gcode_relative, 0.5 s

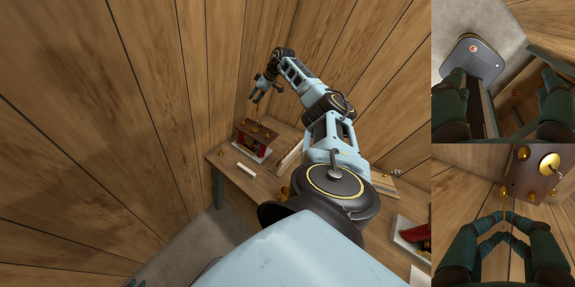R 492 -663 1054, 39 -1 -92, -33 93 -14, 0, tips 19 -6 131, 19 8 131, -19 5 130, -19 -6 130. L 240 171 748, 11 -37 -92, 67 -65 34, 112, tips 19 66 131, 19 -66 131, -19 -66 131, -19 66 131. Base. Head -42 45. Camera 112 -56 1414, 53 -47 -71, -67 -74 0

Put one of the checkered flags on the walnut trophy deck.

T1 G91 G1 X9.5 Y2.9 Z-27.0 A6.2 B-2.1 C-11.4 S0.0
